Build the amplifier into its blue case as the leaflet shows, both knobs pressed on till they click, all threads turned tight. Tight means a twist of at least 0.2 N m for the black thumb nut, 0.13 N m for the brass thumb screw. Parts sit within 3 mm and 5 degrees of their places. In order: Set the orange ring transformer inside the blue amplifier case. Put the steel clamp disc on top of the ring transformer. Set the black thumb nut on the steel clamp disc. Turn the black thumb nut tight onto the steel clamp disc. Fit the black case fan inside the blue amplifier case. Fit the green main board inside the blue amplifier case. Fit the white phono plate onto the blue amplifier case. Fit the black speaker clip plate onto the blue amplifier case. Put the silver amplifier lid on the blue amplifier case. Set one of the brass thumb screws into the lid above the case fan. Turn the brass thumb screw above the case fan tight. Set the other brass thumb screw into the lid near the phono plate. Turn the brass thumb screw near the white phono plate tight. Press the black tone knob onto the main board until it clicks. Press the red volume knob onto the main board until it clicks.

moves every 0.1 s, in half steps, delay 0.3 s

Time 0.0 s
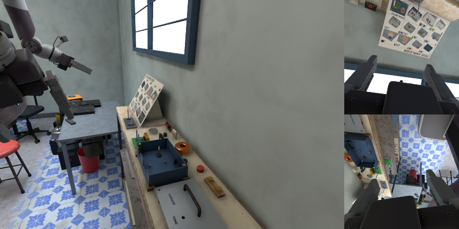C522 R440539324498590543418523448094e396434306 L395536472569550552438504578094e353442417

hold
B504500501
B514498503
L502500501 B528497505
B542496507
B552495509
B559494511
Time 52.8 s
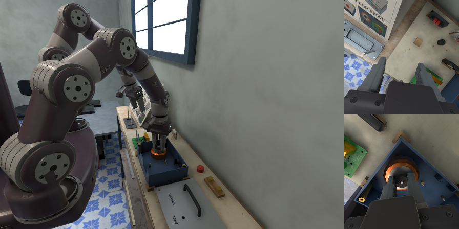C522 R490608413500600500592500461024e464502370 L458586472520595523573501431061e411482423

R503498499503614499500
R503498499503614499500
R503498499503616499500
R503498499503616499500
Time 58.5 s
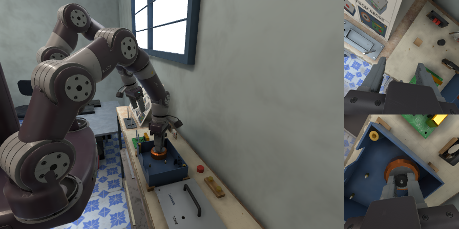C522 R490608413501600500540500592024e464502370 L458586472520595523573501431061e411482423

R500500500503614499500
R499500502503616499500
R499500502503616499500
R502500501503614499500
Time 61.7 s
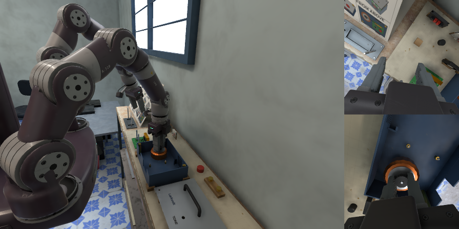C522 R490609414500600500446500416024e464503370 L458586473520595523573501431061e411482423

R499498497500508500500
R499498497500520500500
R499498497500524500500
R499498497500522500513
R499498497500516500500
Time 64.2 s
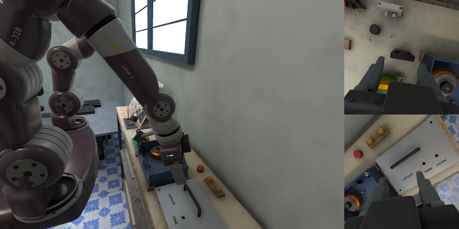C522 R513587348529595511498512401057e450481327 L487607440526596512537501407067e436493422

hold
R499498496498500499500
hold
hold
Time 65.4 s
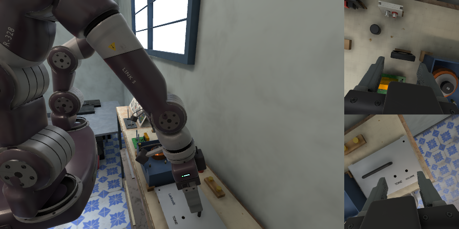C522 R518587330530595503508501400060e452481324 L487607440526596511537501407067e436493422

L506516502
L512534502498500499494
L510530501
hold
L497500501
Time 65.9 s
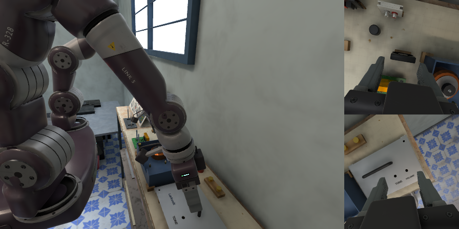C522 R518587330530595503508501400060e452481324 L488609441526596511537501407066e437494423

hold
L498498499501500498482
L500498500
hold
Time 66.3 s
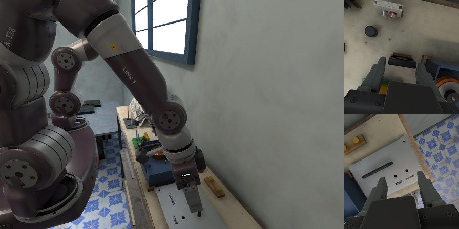C522 R518587330530595503508501400060e452481324 L489612441526596511537500407061e440496424

hold
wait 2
L498484499
L498464499
L500436494
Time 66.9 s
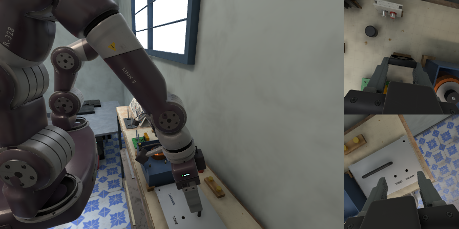C522 R518587330530595503508501400060e452481324 L489612441526596511537500407049e440496424

L504416482499502497500
L514414452496502494500
L527426422493504489500
L535448400489504490500
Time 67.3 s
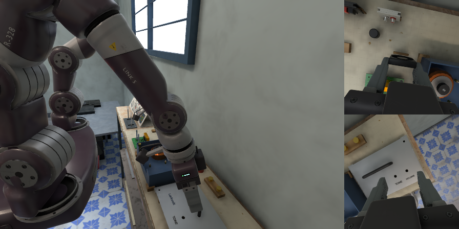C522 R519587330530595503508501400060e452481324 L490603440527596511537500407049e436492422

L538470388486504493500
L540492385486502497500
L540508385487500500500
L538526390491498501500
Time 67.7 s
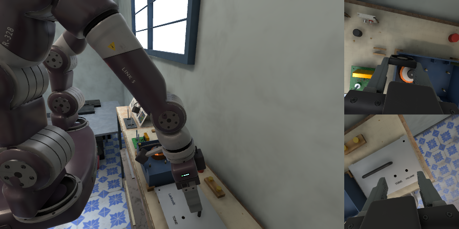C522 R518587330530595503508501400060e452481324 L496589424533594506536493407049e427486415

L533542399
L524554426497498501500
L513556456
L505536480
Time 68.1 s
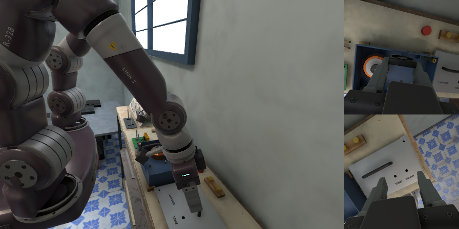C522 R518587330530595503508501400060e452481324 L504593401533594501536488408049e434488408

hold
L496500499
hold
L497500501
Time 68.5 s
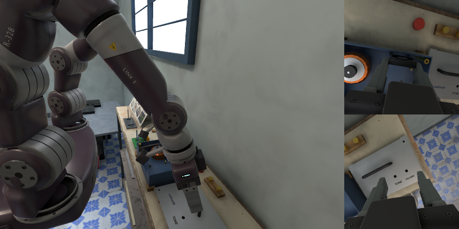C522 R519587330530595503508501400060e452481324 L507602393532595500537487408049e442495402

L501502503
L503506503503500499500
L505506504
L505506504
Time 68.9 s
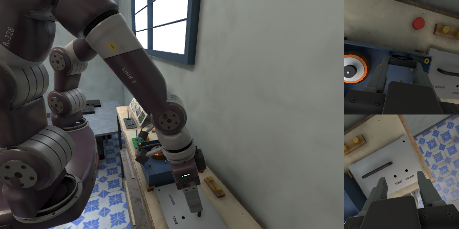C522 R518587330530595503508501400060e452481324 L507602393532595500537487408049e442495402

L503508503
L499510502
L497506503
L496502505
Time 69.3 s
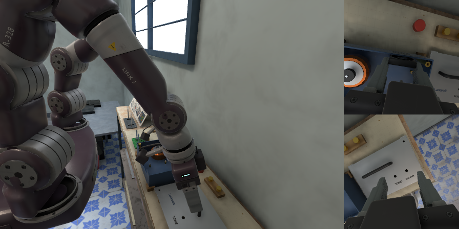C522 R518587330530595503508501400060e452481324 L508603393533594501537488408049e444496402

L496500505
L497500503502500501500
L497504501508500503500
L498506499513500505500
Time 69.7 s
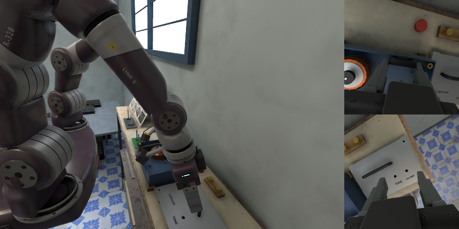C522 R518587330530595503508501400060e452481324 L508605394533594501537488408049e445497402

L499508497515500505500
L499508497513500505500
L499506497509500503500
L498508499506500502500
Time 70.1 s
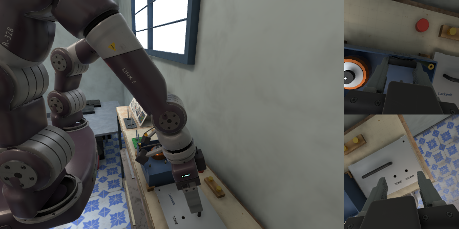C522 R518587330530595503508501400060e452481324 L509606394531595507537495407049e445498401

L498510499501500503500
L498510499
L497510501
L497510501499500502500
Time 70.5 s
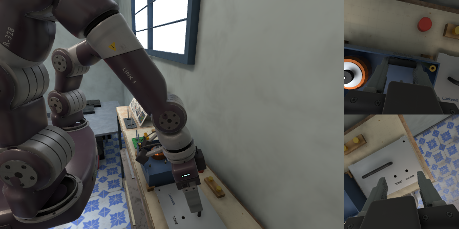C522 R518587330530595503508501400060e452481324 L509608393528595513537502407049e447501398

L498508499
hold
hold
L498498499500500500500
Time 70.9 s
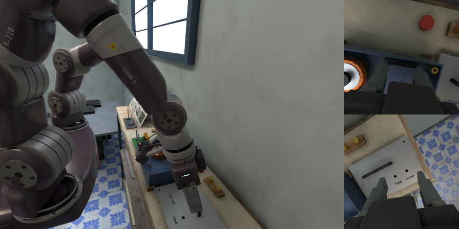C522 R518587330530595503508501400060e452481324 L509611393527596513537502407049e449502398

hold
hold
hold
hold
L499498502500500500510
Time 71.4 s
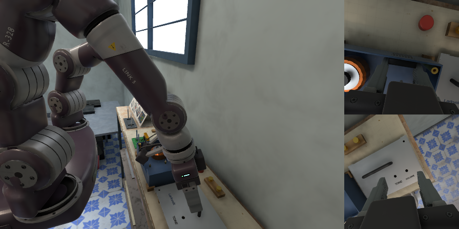C522 R518587330530595503508501400060e452481324 L509611393527596513537502407049e449502398

L499498502500500500509
hold
hold
L496482501498500499500
L494450500
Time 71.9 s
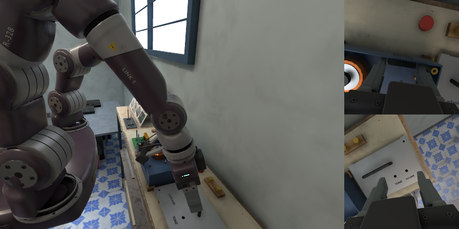C522 R518587330530595503508501400060e452481324 L509611393527596513537502407059e449502398

L489434507496502499500
L481444517492504497500
L465462539489506494509
L444476565486508491500
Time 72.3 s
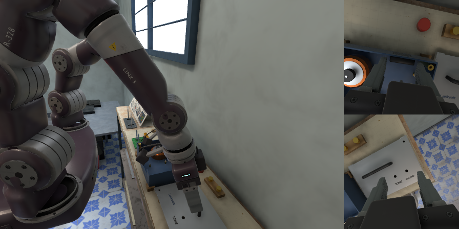C522 R519587330530595503508501400060e452481324 L509606393527596512537501407058e447500398

L426484585490506492508
L420490597498504493500
L419498599505500498507
L417504600510496501500
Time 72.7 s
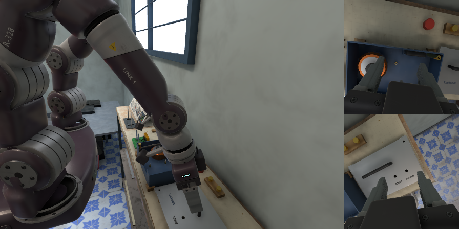C522 R519587330530595503508501400060e452481324 L502597401531595503533493406067e437491405

L417510600513494506500
L416518602511490510500
L426528591509488510500
L444538570506490508500
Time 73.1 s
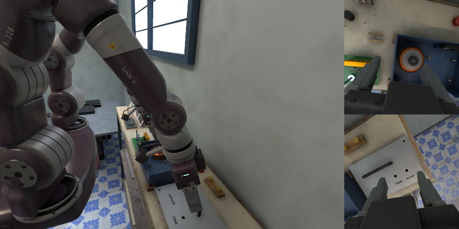C522 R518587330530595503508501400060e452481324 L483597423534594505533493406082e425486414

L463534545
L483516524
hold
hold
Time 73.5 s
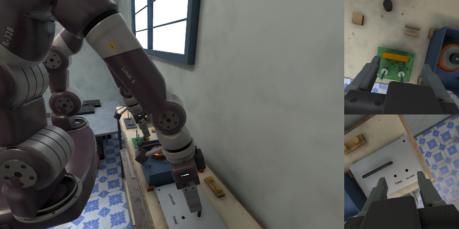C522 R518587330530595503508501400060e452481324 L470604439528595512539500408082e423486419

hold
hold
hold
L499500502
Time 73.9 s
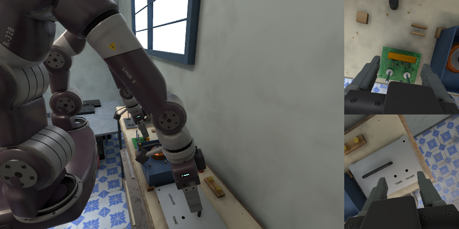C522 R518587330530595503508501400060e452481324 L469605441528595512539500408082e424487421

hold
hold
L497498501
Le492504497
Le491504495
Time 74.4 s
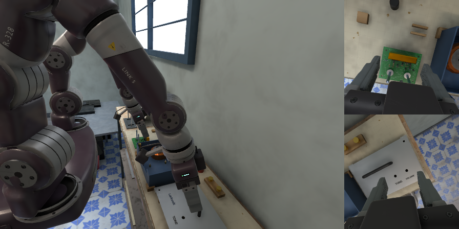C522 R518587330530595503508501400060e452481324 L469605441527595512539500408082e425487422

Le491506495
L500502500
Re500498500 L506516500500502500500e506516502
Re500496500 L513530500500504500500e513532505
L512536502
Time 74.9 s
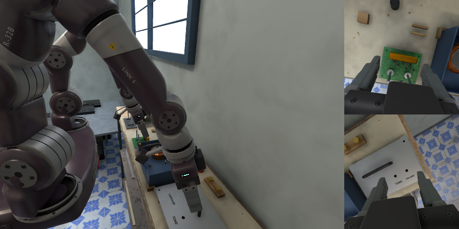C522 R518587330530595503508501400060e452481324 L469605441527595512539500408082e425486422

L509534503500502500491
L506522502500500500500
L504508501
hold
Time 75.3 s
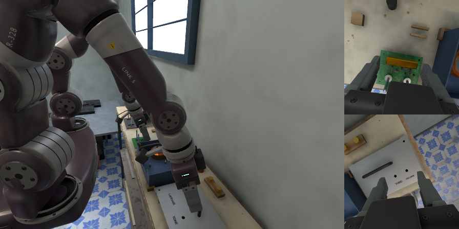C522 R518587330530595503508501400060e453481324 L471610441527595512538501407082e428491423

hold
hold
L498500499500500500481
Le484510492
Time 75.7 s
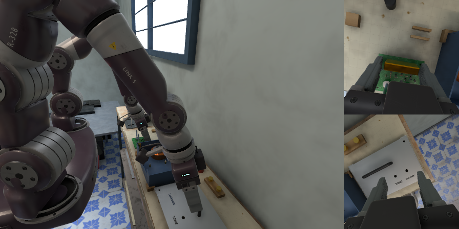C522 R518587330530595503508501400060e453481324 L472613442527595512538500407073e430494424

Le484510492
hold
L497500501500500500492
hold
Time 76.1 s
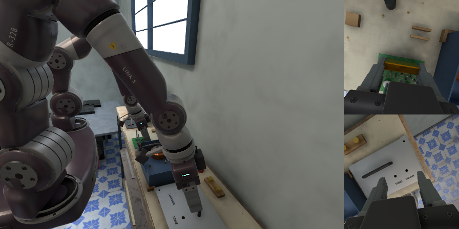C522 R518587330530595503508501400060e453481324 L472613442527595512538500407061e430494424

hold
L497484501e482494492
L500464500e474482489
Re504498499 L506434487500502500500e470458481
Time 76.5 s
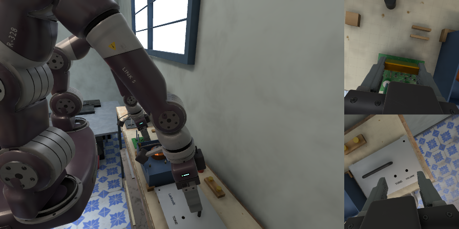C522 R518587330530595503508501400060e453481324 L472613441527595512538500407061e429494423

Re502500501 L515416469e466448471
L530420438499504502500
L546436410497506501500
L556460392497506501500
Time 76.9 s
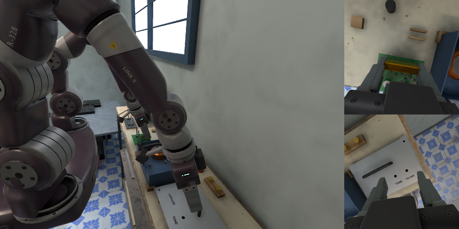C522 R518587330530595503508501400060e453481324 L472606441527595512537501407061e424490421

L563480384
L563502384
L561518386
L559536389497498497500
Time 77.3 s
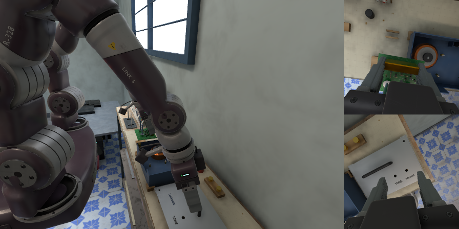C522 R518587330530595503508501400060e453481324 L481593425526596511535502406061e420485413

L555548396497496497500
L539560423499496497500
L525560452499498497500
L510540476
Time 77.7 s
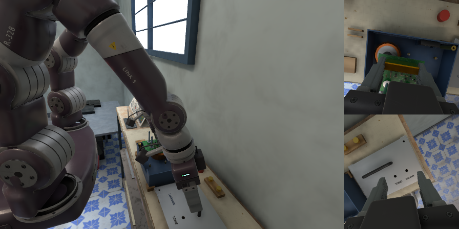C522 R518587330530595503508501400060e453481324 L494596402526596512535502406061e431490404

hold
hold
hold
L497500501
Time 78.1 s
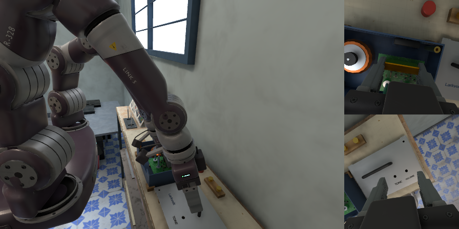C522 R519587330530595503508501400060e453481324 L501607390527596512537502407061e441499397

L497504501500498500500
L497508501
L497510501
L497510501
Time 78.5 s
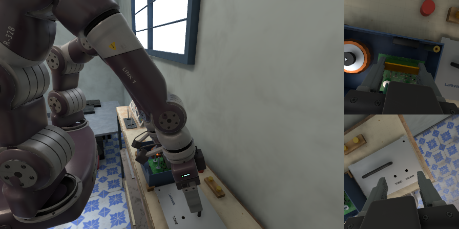C522 R518587330530595503508501400060e453481324 L501608390527595512537501407061e441499397

L497510501
L498508499
L497508501
L497508501
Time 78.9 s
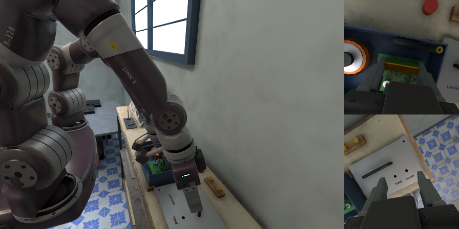C522 R518587330530595503508501400060e453481324 L500610390527596512538501407061e442501397

L497506501
hold
hold
L497504501
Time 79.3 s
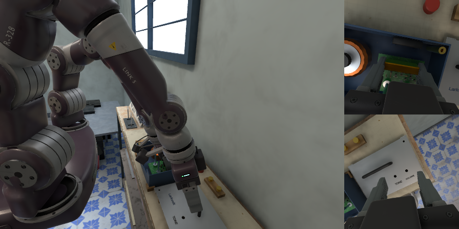C522 R518587330530595503508501400060e453481324 L500612390527595512538501407061e443502396

L497502501500500500511
hold
hold
hold
L497492501
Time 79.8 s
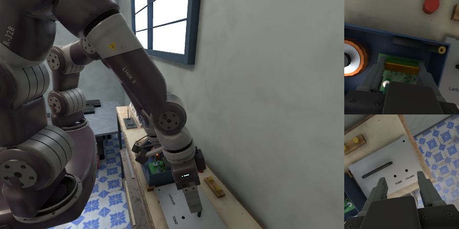C522 R518587330530595503508501400060e453481324 L500612390527595512538501407072e443502396

L497466501
L497440503498498499500
L500438517490488499500
L503452539482476498486
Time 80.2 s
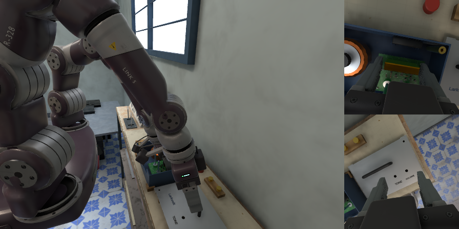C522 R518587330530595503508501400060e453481324 L500611390527595512538501407072e443502396

L510466569474458495500
L515476596469440491478
L518484612470430488500
L518490618475428487486
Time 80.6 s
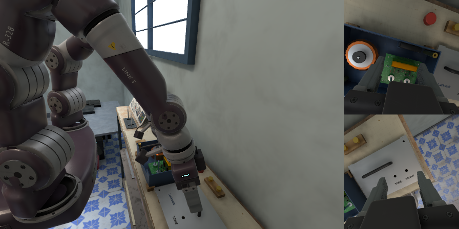C522 R518587330530595503508501400060e453481324 L501600395528596507549492413058e438495401

L517494622482426492500
L515498622484426497495
L513504621488428504500
L511510620487428513500
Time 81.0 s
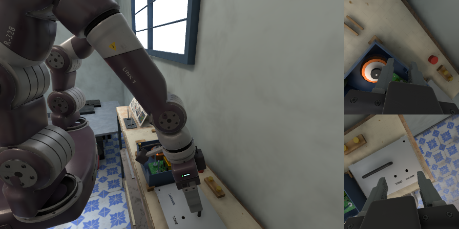C522 R518587330530595503508501400060e453481324 L505597419533594502582472451031e437493412

L508518617485428525500
L506524610482432534500
L503534588484448535500
L499538559488464530500
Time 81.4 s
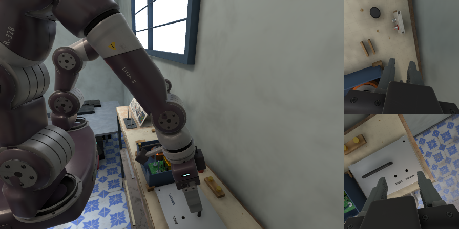C522 R518587330530595503508501400060e453481324 L508598443525597507597475502026e442496422

L497526528493480519500
hold
hold
L496498499
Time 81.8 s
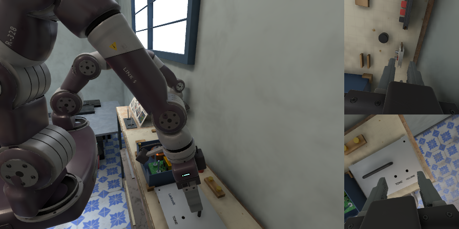C522 R519587330530595503508501400060e453481324 L509605459502600501594498535026e454508435

hold
hold
L498520499500502500500
L497538497500502500493
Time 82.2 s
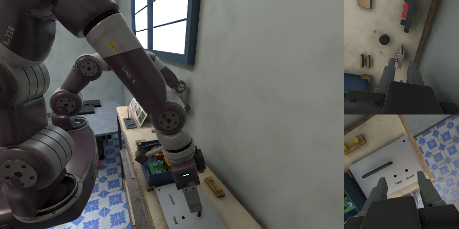C522 R518587330530595503508501400060e452481324 L509606460499600500593501538026e456510436

L497532497500502500500
L498512499
hold
hold
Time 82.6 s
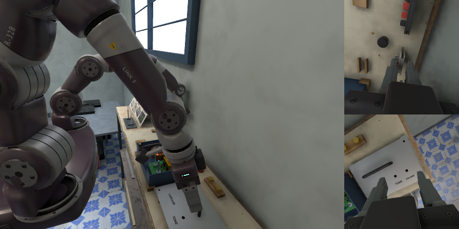C522 R518587330530595503508501400060e452481324 L509610460498600500593501537020e457512436

L498498499500500500481
L498498499
hold
hold
